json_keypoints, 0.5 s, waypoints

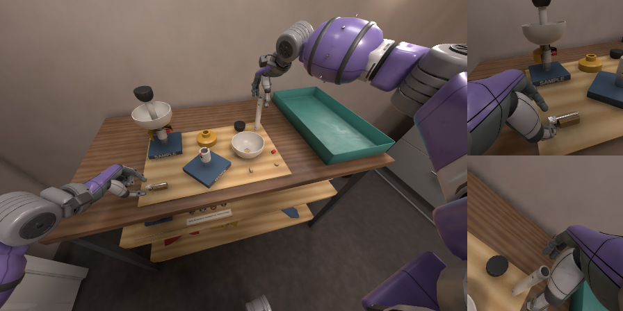R 658 -356 159, 0 0 -100, 100 -8 0, 77, tips 16 0 124, 23 92 125, 6 92 125, -10 40 66. L 516 117 47, 5 -51 -86, -98 13 -14, 15, tips 15 -26 124, 15 -68 126, 6 -44 74, -10 -40 66. Base. Head -24 47. Camera 178 -32 446, 62 -27 -73, -40 -92 0
{"right": {"points": [658.4, -356.6, 279.0, 609.6, -352.6, 159.2, 706.5, -360.1, 158.8], "thumb": [15.6, -0.3, 124.1], "index": [23.4, 92.2, 125.3], "middle": [6.0, 91.8, 125.0], "ring": [-9.8, 40.2, 66.0]}, "left": {"points": [510.1, 178.2, 149.7, 499.1, 119.4, 44.3, 533.5, 114.8, 49.1], "thumb": [14.8, -25.8, 124.4], "index": [15.2, -68.1, 125.6], "middle": [6.2, -43.7, 74.2], "ring": [-10.0, -40.2, 66.5]}, "base": [0.0, 0.0, 0.000], "head": [-0.413, 0.820]}

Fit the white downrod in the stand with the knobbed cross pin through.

{"right": {"points": [658.6, -356.4, 262.1, 622.5, -353.3, 142.2, 694.0, -359.1, 142.0], "thumb": [14.9, 13.4, 124.2], "index": [23.4, 79.4, 125.4], "middle": [6.0, 78.6, 125.0], "ring": [-9.8, 40.1, 65.2]}, "left": {"points": [510.6, 170.6, 135.7, 504.4, 111.2, 30.8, 529.3, 107.8, 34.3], "thumb": [14.8, -31.8, 124.4], "index": [15.2, -60.5, 125.7], "middle": [6.1, -43.7, 74.9], "ring": [-9.9, -40.2, 66.5]}, "base": [-0.1, 0.0, 0.000]}
